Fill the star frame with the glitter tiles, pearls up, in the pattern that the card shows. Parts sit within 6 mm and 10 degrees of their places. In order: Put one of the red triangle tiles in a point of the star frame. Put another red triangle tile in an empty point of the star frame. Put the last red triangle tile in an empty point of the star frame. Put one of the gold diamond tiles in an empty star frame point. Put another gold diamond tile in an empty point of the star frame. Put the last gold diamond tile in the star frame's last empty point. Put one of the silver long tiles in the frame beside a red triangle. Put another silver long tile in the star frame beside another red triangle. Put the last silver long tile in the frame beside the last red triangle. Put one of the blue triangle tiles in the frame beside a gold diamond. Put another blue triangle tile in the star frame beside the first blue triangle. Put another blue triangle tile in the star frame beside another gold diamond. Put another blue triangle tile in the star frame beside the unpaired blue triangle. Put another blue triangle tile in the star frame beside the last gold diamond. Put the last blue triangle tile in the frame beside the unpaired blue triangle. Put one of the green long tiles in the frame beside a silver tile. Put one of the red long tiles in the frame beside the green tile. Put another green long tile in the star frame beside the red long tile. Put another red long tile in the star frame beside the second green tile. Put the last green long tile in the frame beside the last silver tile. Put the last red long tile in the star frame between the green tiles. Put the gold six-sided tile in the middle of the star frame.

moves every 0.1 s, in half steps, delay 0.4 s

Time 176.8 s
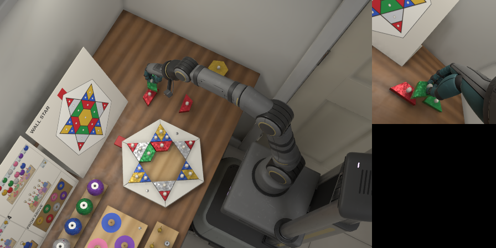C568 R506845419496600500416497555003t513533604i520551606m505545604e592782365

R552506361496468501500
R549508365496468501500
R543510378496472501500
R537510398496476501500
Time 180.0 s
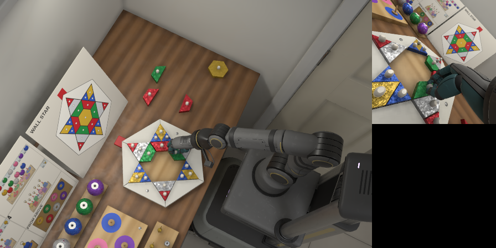C568 R527857361493600498402493518003t512532604i520550605m506546605e623775340

R500498502t500498500i500502500m500502500
Rt500498500i500502500m500503500
R500496502t500497500i500503500m500504500
R500494502t500492500i500508500m500510500
R500488500t500492500i499506500
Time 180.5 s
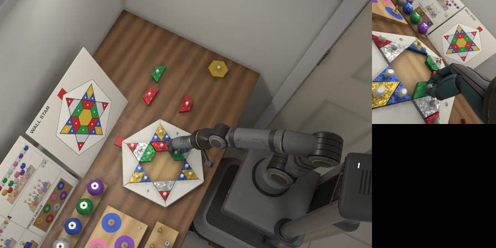C568 R527857361493600498402493518005t512531604i521551605m506546605e623775340

R500480502i499503500m500507501
R500472504
R495466509i500499500
R489464521498502498500
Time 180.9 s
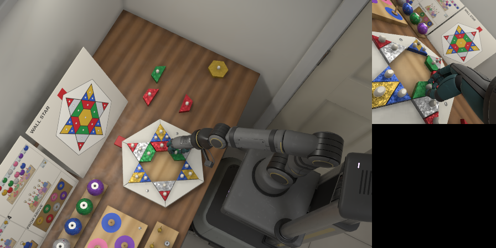C568 R528856361493600498402493518014t512527604i521555605m506551604e623775340

R480472544
R469480571500504496500
R458488596500504496500
R450492613502506496500
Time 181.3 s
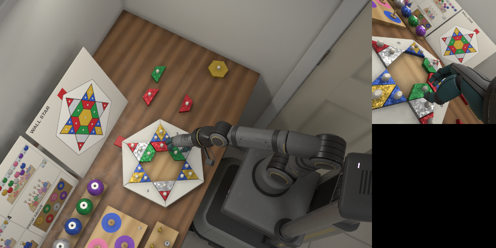C568 R527852361493600498402493518024t512521604i520558605m506558605e625775338

R446500624502506496500
R446506628502506496500
R446516630500506496500
R446522624500506496500
